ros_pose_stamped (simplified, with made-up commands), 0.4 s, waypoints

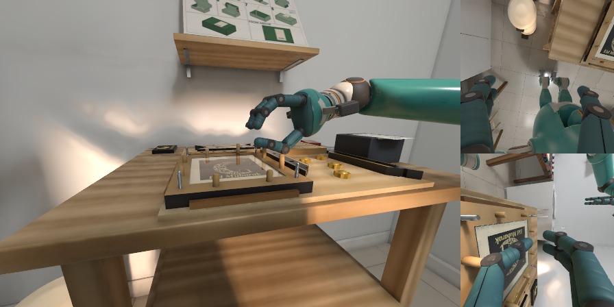R 409 -182 901, -1 95 -30, 0 30 95, 15, tips 0 -16 145, 12 17 147, -12 16 146. L 359 192 1070, 0 0 -100, 0 -100 0, 126, tips 0 75 145, 12 -74 147, -12 -74 147. Base. Camera 178 -34 925, 91 -36 -22, -37 -93 0
right_pose: {position: {x: 0.4086, y: -0.1823, z: 0.9006}, orientation: {x: 0.000, y: -0.807, z: -0.590, w: 0.003}}
right_gripper: {position: 0.0152}
right_thumb: {thumb_x: 0.0000, thumb_y: -0.0158, thumb_z: 0.1453}
right_index: {index_x: 0.0115, index_y: 0.0171, index_z: 0.1471}
right_middle: {middle_x: -0.0115, middle_y: 0.0160, middle_z: 0.1463}
left_pose: {position: {x: 0.3590, y: 0.1921, z: 1.0700}, orientation: {x: 1.000, y: 0.000, z: 0.000, w: 0.000}}
left_gripper: {position: 0.1261}
left_thumb: {thumb_x: 0.0000, thumb_y: 0.0751, thumb_z: 0.1454}
left_index: {index_x: 0.0115, index_y: -0.0740, index_z: 0.1466}
left_middle: {middle_x: -0.0115, middle_y: -0.0740, middle_z: 0.1466}
base: {forward: 0.0000, left: 0.0000, turn_left: 0.000}

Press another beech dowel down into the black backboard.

right_pose: {position: {x: 0.4080, y: -0.1840, z: 0.8770}, orientation: {x: -0.001, y: -0.808, z: -0.588, w: 0.004}}
right_gripper: {position: 0.0183}
right_thumb: {thumb_x: 0.0000, thumb_y: -0.0194, thumb_z: 0.1456}
right_index: {index_x: 0.0115, index_y: 0.0173, index_z: 0.1469}
right_middle: {middle_x: -0.0115, middle_y: 0.0161, middle_z: 0.1462}
left_pose: {position: {x: 0.3594, y: 0.1919, z: 1.0697}, orientation: {x: 1.000, y: 0.000, z: 0.000, w: 0.000}}
